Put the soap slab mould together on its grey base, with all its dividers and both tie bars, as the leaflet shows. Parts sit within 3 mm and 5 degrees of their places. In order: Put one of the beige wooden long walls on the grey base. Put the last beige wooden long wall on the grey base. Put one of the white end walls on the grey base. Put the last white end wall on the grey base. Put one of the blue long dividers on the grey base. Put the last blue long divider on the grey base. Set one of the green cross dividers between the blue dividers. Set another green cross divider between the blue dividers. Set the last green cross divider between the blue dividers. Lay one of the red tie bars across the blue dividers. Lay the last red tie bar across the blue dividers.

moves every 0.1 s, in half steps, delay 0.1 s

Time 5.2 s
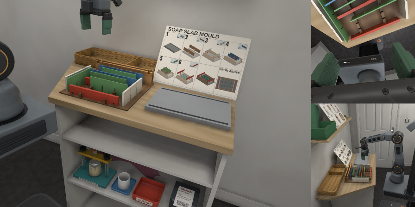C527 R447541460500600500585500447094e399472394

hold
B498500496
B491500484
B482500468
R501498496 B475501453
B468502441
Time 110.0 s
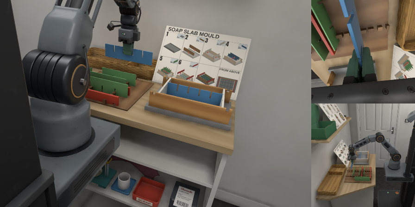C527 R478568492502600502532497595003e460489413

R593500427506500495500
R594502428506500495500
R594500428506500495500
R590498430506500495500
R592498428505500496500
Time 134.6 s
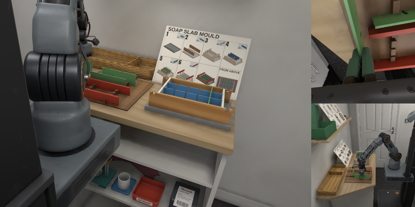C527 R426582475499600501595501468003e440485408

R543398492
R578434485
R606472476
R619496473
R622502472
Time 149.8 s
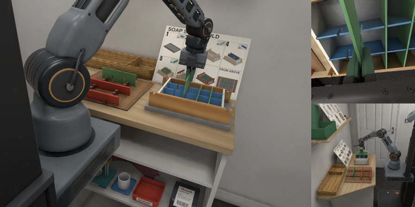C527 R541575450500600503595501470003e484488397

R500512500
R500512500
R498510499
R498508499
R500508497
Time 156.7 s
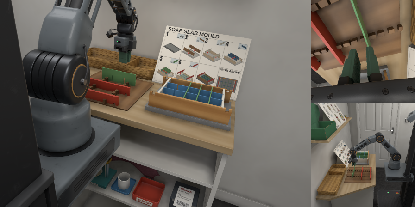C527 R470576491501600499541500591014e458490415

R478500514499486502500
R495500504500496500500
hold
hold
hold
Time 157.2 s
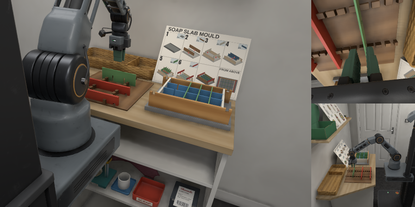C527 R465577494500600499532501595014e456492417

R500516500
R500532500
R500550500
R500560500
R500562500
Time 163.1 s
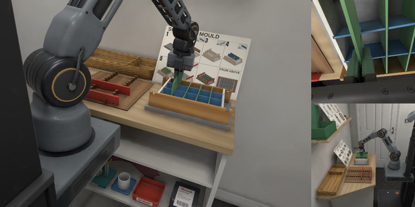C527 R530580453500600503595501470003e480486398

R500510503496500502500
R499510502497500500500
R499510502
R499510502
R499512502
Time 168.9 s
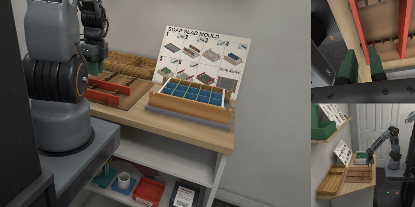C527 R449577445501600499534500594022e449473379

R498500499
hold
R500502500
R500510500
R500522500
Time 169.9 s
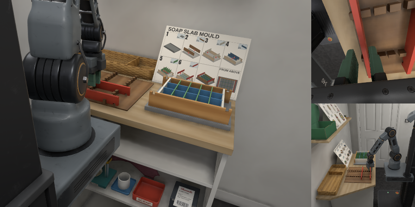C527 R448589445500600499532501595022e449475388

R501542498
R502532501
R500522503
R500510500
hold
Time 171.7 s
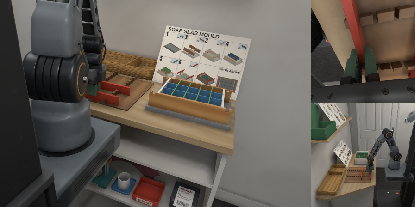C527 R448598444500600499532501595009e449478397

R499426502
R504402501500502500500
R521394498500508500500
R544402497500514500500
R580436499503526500500
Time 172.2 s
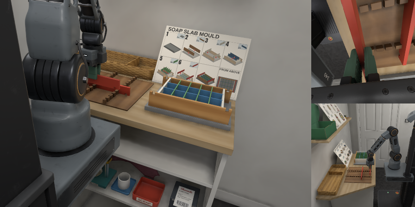C527 R450578444500600500534500594009e449473380

R611474497503538500500
R625494494502544497500
R626498493502544497500
R626500493502542497500
R628500494502542497500
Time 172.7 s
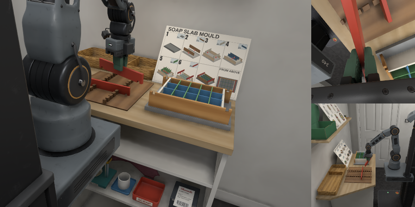C527 R474569444501600502559498581009e453473375

R625500494504544495500
R625498494504544495500
R628500494502544494500
R628502494501544496500
R626502493502542494500
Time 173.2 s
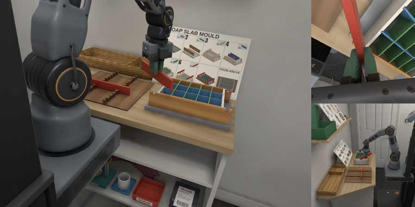C527 R511569442505600504588494547009e463475383

R630502491502544494500
R630502491501544496500
R630502491501544496500
R627502491502542494500
R627502491502542494500
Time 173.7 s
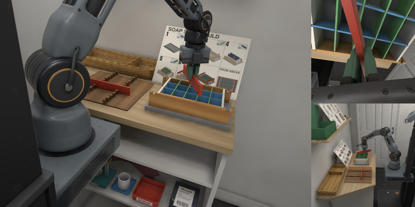C527 R544569440509600502599491509009e480483390

R619502492501542496500
R607506491501538496500
R589518493499530494500
R569532493498522496500
R540536497500514497500
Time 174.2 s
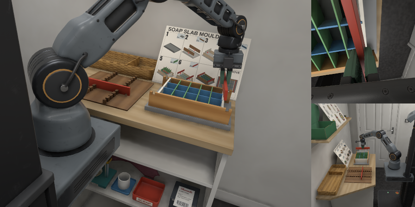C527 R573570438513599499596487475009e498497396

R514532498
R501518498
hold
hold
hold
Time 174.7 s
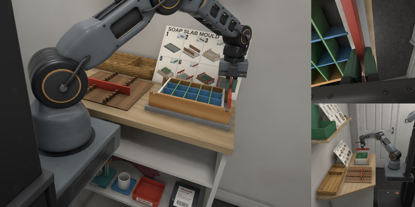C527 R578577437514599498594486469009e502502397

hold
R502504501
R502508501
R499510502
R499510502
R499510502
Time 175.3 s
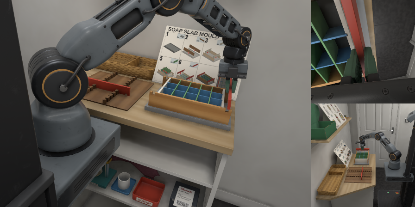C527 R579578438514599498594486469009e503502397

R500508500
R500504503
R502502504
R502504504
R500504503
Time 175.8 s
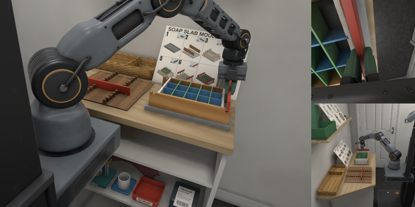C527 R579580438514599498594486469009e503503398

R500504497
R497504493
R498506496497500500500
R498508499496500502500
R498508503
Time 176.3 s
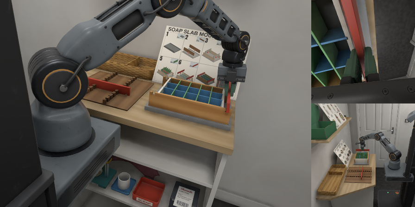C527 R578581438514599497594486469009e503503398

R495504504499500502500
R496504502501500508500
R499506502504500515500
R502510501505500516500
R502510501505500516500
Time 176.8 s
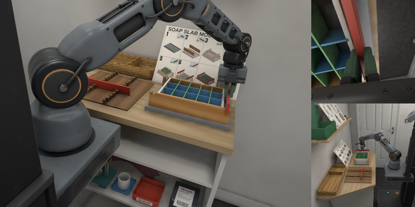C527 R578583438508600497595492470009e505506398

R501508498503500512500
R501506498
hold
R500502500
hold
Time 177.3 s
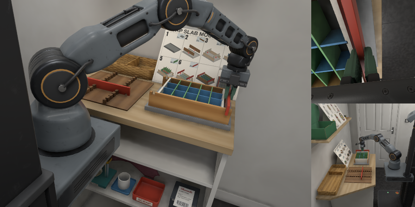C527 R579585438500600500595500470009e508510398

hold
R500502500500500500515
R500502500500500500513
hold
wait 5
R500482500
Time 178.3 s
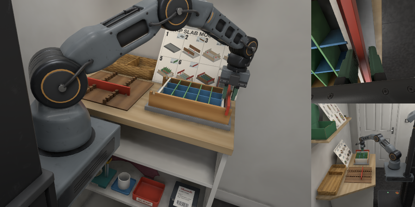C527 R579585438500600500595500470022e508510398

R496462502
R482436504500494500500
R460422511500486500500
R427444519500474500500
R398482525500464500500
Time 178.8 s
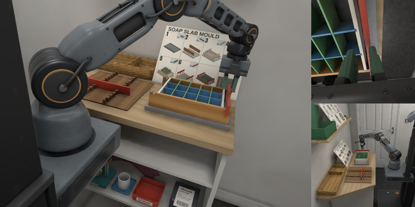C527 R576575439500600500596500473022e504503397

R384504530499458502500
R382506530499456502500
R380508532500456500500
R382506530500458500500
R383506529500458503500
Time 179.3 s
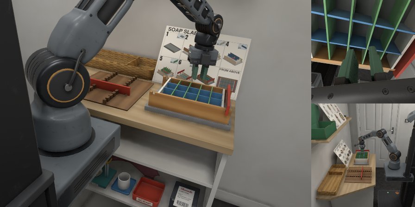C527 R545571447500600500599500512022e485488396

R383508529500456503500
R383508529500456500500
R382506530500458500500
R382506530499458502500
R383506531499458502500
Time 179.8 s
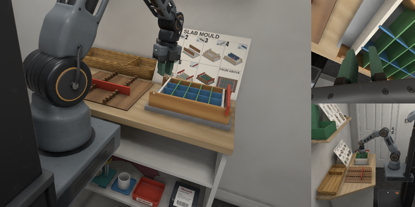C527 R513573455501600500587500550022e470481395

R383508531502456501500
R380510532502456501500
R382510533499456502500
R384508534499458502500
R388506532500460503500
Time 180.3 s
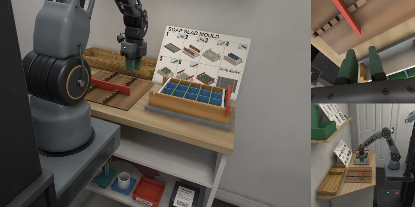C527 R484575462501600500563500578022e459479396

R398506528502462501500
R422504522500470500500
R448502514499480502500
R474502508
hold
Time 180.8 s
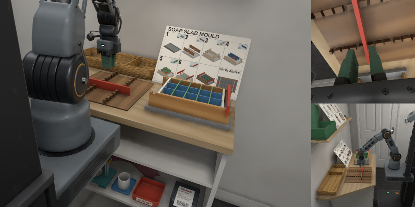C527 R457577469501600499533501594022e452480399

R499500502
hold
R500500500
R500510500
R500522500
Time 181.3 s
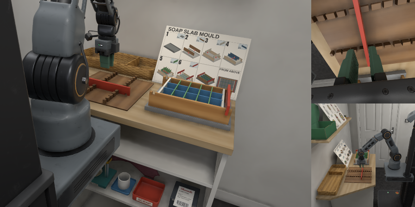C527 R456577470500600499532501595022e452480399

R500538500
R500550500
R500554500
R501550498
R501548498
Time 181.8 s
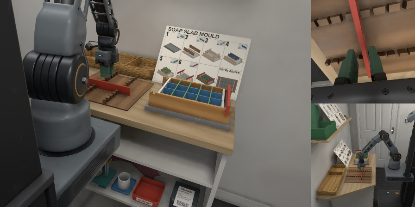C527 R456589470500600499532501595022e452483405

R500544500
R500532500
R500522500
R500510500
hold
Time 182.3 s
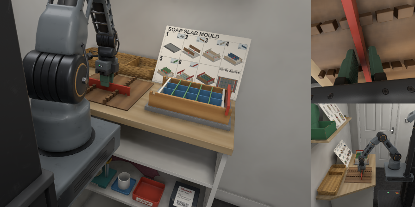C527 R456598469500600499532501595022e452487411

hold
R501500498500500500478
hold
R500500500
hold
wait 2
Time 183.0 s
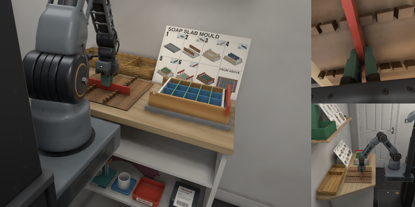C527 R456598469500600499532501595010e452487411

hold
hold
R500480500
R500456500
R500422500
R503396500500502500500
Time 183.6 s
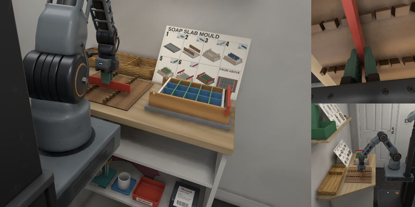C527 R456594469500600499532501595009e452485408

R521390495503516500500
R544404490503534500500
R565442488504550498500
R578476488504560498500
R583494488505564496500
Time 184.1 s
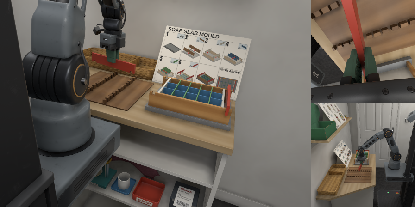C527 R462570468500600501548499588009e454477394

R581498487505564496500
R583500484504564495500
R585500482504564495500
R583500484502564494500
R583498484502564494500
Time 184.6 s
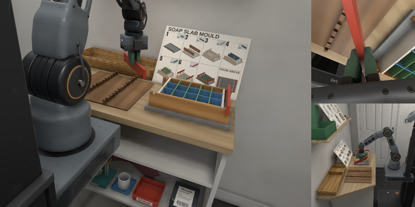C527 R487569463505600504591493540009e459477392

R583500484502564494500
R583504481500564493500
R575516482500558493500
R562528486500550493500
R537534493501530496500
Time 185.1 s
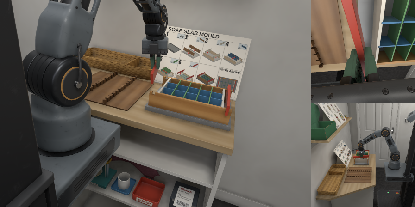C527 R509570459512599500598488482009e466479394

R513530499
R500518500
hold
hold
hold
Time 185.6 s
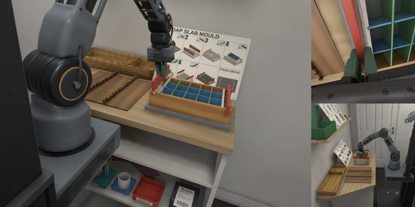C527 R513576458514599498594486469009e469482398

R500502500
R500506500
R500510500
R500510500
R500510500
R502508501
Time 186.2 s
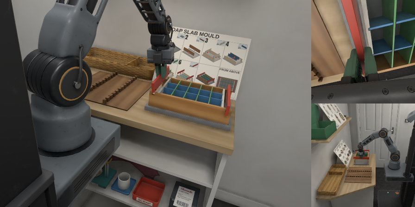C527 R513578458514599498594486470009e470482398

R500506503
R501502506
R501502506
R500504503
R501506498
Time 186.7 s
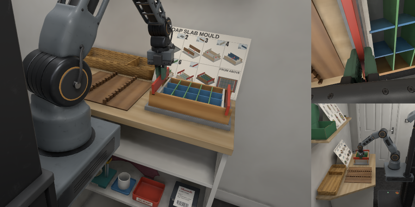C527 R514580459514599498594486470009e470483400

R499506494
R499506494497500500500
R500506497494500501500
R499508502
R495504504499500502500
